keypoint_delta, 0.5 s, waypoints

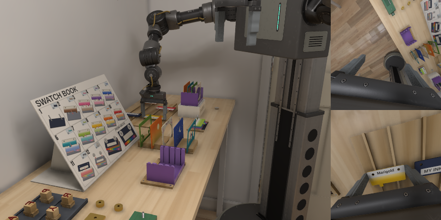R -56 469 1392, 1 100 0, -95 0 33, 100. L 166 54 746, 0 100 0, -44 0 90, 110. Base. Camera 494, 0 30 95, 100 0 0

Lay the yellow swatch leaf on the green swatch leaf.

R505486497496499499506499500 L500500500 B500500500
